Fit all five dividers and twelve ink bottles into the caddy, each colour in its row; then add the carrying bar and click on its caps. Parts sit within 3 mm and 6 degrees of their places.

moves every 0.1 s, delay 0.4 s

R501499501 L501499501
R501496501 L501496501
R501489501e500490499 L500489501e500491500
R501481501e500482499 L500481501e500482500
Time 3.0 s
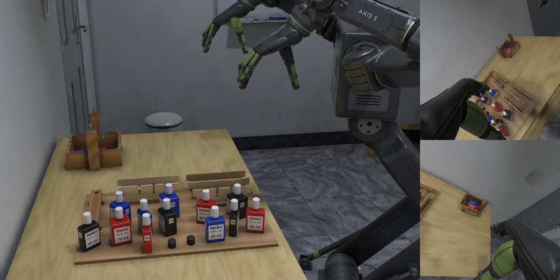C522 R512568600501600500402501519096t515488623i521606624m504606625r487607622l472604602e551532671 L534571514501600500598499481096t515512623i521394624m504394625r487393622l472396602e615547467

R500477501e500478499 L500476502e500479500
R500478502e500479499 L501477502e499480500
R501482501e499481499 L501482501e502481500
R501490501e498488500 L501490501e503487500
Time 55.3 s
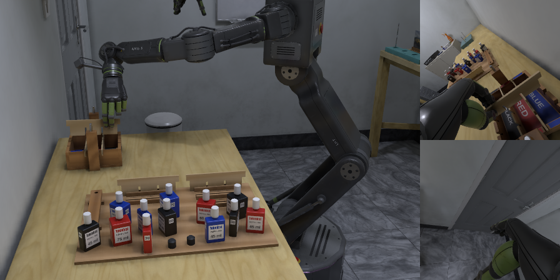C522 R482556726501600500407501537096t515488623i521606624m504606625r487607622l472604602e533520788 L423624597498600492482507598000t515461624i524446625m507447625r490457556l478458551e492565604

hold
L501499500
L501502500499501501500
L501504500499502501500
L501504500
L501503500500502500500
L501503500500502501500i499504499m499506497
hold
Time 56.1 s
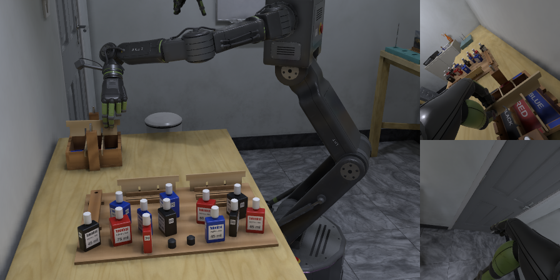C522 R482556726501600500407501537096t515488623i521606624m504606625r487607622l472604602e533520788 L423625596497600491483508598000t515461624i524446625m507447625r490457556l478458551e493565604

hold
L501498501500501500500
L501499501
L501500501499501500500
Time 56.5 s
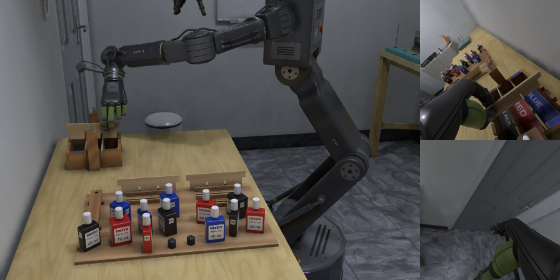C522 R482556726501600500407501537096t515488623i521606624m504606625r487607622l472604602e533520788 L423627596496600491485508599000t516461624i524446625m506447625r490457556l478458551e493566603

L501502501
L501502501
L502501500
L504500501
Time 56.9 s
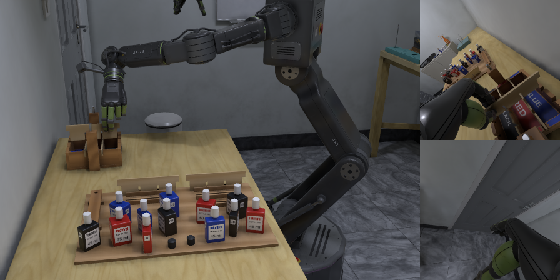C522 R482556726501600500407501537096t515488623i521606624m504606625r487607622l472604602e533520788 L422627596496600491486508599000t516461624i524446625m506447625r490457556l478458551e493566603

L504501501
L502503501
L501503500501500499500
L499502500501500497500
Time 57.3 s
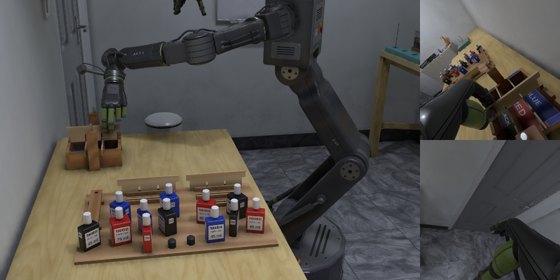C522 R482556726501600500407501537096t515488623i521606624m504606625r487607622l472604602e533520788 L423628596496599491487509599000t516461624i524446625m506447625r490457556l478458551e493567604

L499502500501500496500
L500503501500500497500
L501503501
L502504501
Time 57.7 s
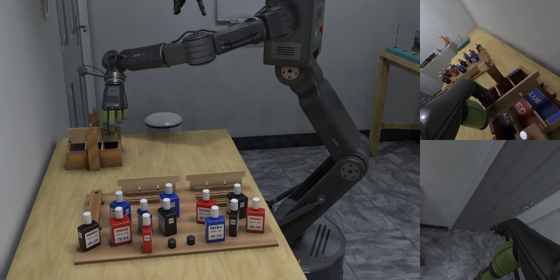C522 R482556726501600500407501537096t515488623i521606624m504606625r487607622l472604602e533520788 L423630596499600492487508599000t516461624i524446625m506447625r490457556l478458551e493567604

L502503501
L501502502
L501501503
hold
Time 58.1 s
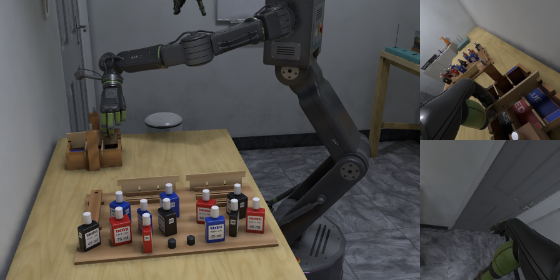C522 R482556726501600500407501537096t515488623i521606624m504606625r487607622l472604602e533520788 L422632596501600492487508599000t516461624i524446625m506447625r490457556l478458551e491568606

L501498501
hold
hold
L501498501500501501500
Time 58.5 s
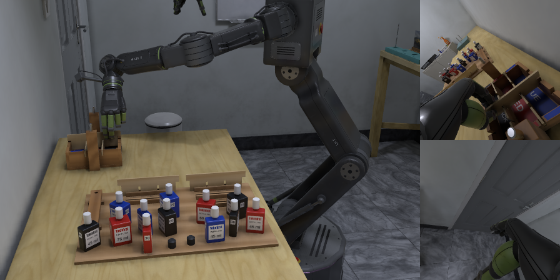C522 R482556726501600500407501537096t515488623i521606624m504606625r487607622l472604602e533520788 L422634597501600492487509599000t516461624i524446625m506447625r490457556l478458551e491569607

L502498501500503501500
L502499501500503501500
L502500501500502501500
L501502500t499491497i499505498
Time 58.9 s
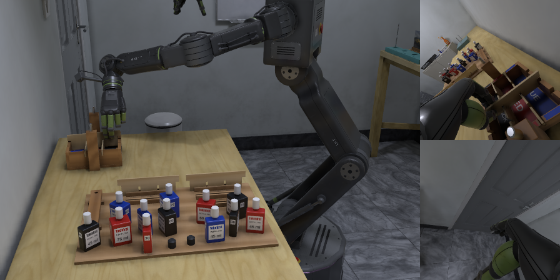C522 R482556726501600500407501537096t515488623i521606624m504606625r487607622l472604602e533520788 L422634597501600492487508599000t516461624i524446625m506447625r490457556l478458551e491569607

L501503500
L501504501
L501504501
L501504501
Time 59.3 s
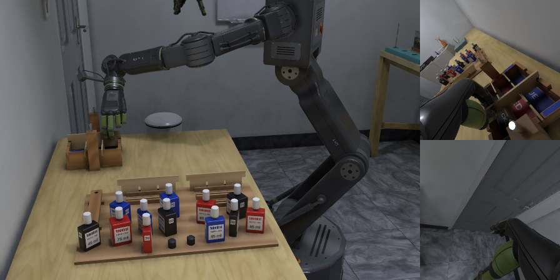C522 R482556726501600500407501537096t515488623i521606624m504606625r487607622l472604602e533520788 L422634597500600492491508599000t516461624i524446625m506447625r490457556l478458551e492569605

L501505501
L501505501
L501499500
hold
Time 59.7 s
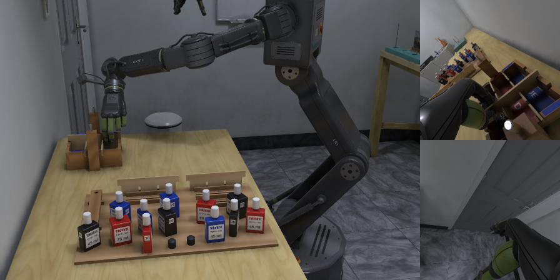C522 R482556726501600500407501537096t515488623i521606624m504606625r487607622l472604602e533520788 L422637597500600492491508599000t515462624i524446625m506447625r490457556l478458551e492570606

Lt502490497m500505497
L501498501
hold
hold
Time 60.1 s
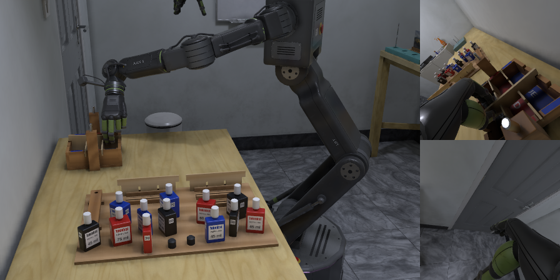C522 R482556726501600500407501537096t515488623i521606624m504606625r487607622l472604602e533520788 L422638597500600492491508599000t514462624i524446625m506448625r490457556l478458551e492571606

hold
L500497501
L500494500499500498500
L500493500499500497500
L500493501500500497500
L500493500500499497500
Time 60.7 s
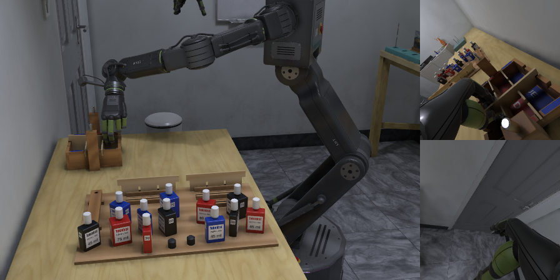C522 R482556726501600500407501537096t515488623i521606624m504606625r487607622l472604602e533520788 L422638597500600492491508599000t515462624i524446625m507447625r490457556l478458551e492570606

L501492500500499497500
L501493501500500497500
hold
hold
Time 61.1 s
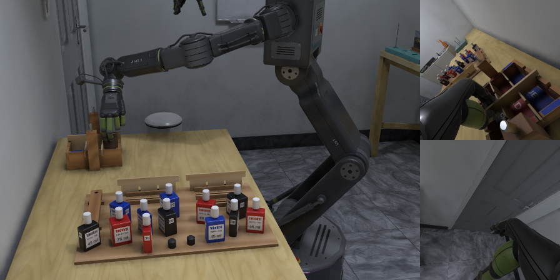C522 R482556726501600500407501537096t515488623i521606624m504606625r487607622l472604602e533520788 L422636597503600491491509599000t515462624i524446625m507447625r490457556l478458551e491570608

hold
hold
L502498500500500501500
L502498500500499503500
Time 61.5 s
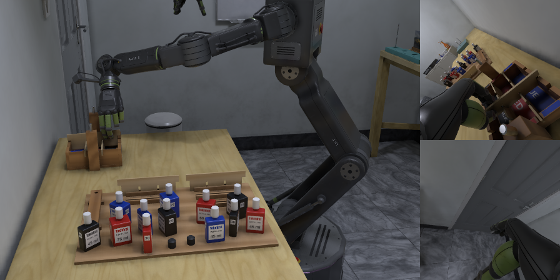C522 R482556726501600500407501537096t515488623i521606624m504606625r487607622l472604602e533520788 L422634597507599491491509599000t515462624i524446625m507447625r490457556l478458551e489570610

L503499499500499504500
L503501500t503490497m499505498
L502502501
L501503501
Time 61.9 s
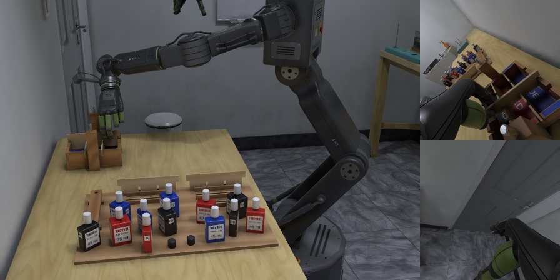C522 R482556726501600500407501537096t515488623i521606624m504606625r487607622l472604602e533520788 L422634597506599491490509599000t515462624i524446625m507447625r490457556l478458551e489569609

L501504501
L501504501
L501504500
L501498500
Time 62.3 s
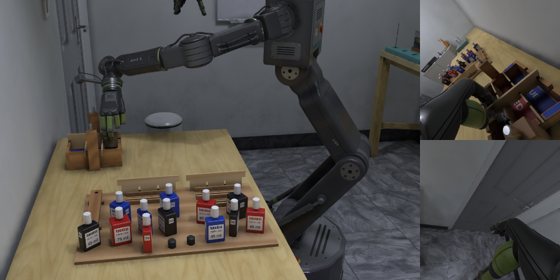C522 R482556726501600500407501537096t515488623i521606624m504606625r487607622l472604602e533520788 L422635596504600491490509599000t515461624i524446625m507447625r490457556l478458551e491570608

hold
hold
hold
hold
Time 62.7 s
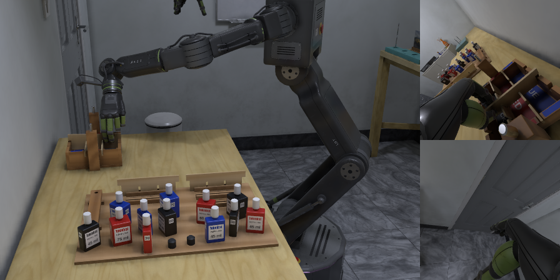C522 R482556726501600500407501537096t515488623i521606624m504606625r487607622l472604602e533520788 L422637597504600491490509599000t516462624i524446625m507447625r490457556l478458551e490571608

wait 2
L501495500501500499500
L501493500
L501493501501499499500
L501493501501499498500
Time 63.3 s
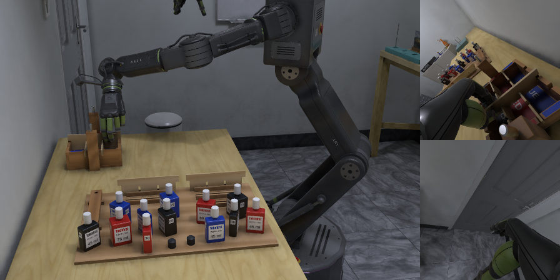C522 R482556726501600500407501537096t515488623i521606624m504606625r487607622l472604602e533520788 L422636597504600491490509599000t516462624i524446625m507447625r490457556l478458551e490570608

hold
hold
Lt500490496m499504498
L502498500
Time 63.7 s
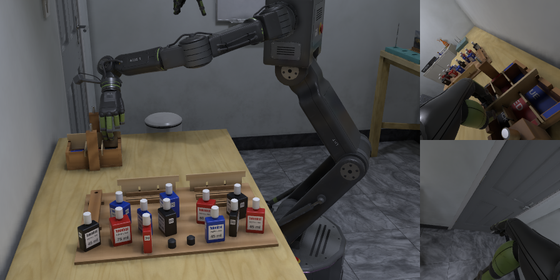C522 R482556726501600500407501537096t515488623i521606624m504606625r487607622l472604602e533520788 L422634596506600493489508599000t516462624i524446625m507447625r490457556l478458551e490570609

hold
L502499501500501501500
L502500501
L501501501499501500500
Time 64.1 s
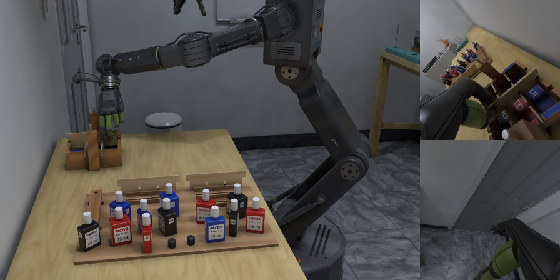C522 R482556726501600500407501537096t515488623i521606624m504606625r487607622l472604602e533520788 L422634597507600493489507599000t516462624i524446625m507447625r490457556l478458551e490570609

L501503501
L501504501
L502504500
L502504500
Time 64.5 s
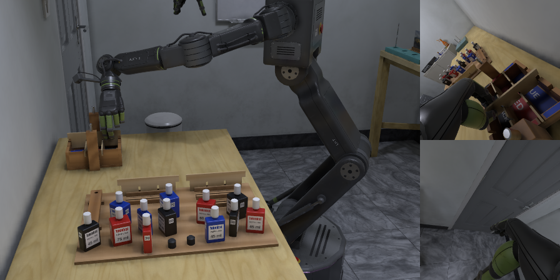C522 R482556726501600500407501537096t515488623i521606624m504606625r487607622l472604602e533520788 L422634597506600493490507599000t516461624i524446625m506447625r490457556l478458551e490570608

L502504500
L501504501
L502504501
L502504500
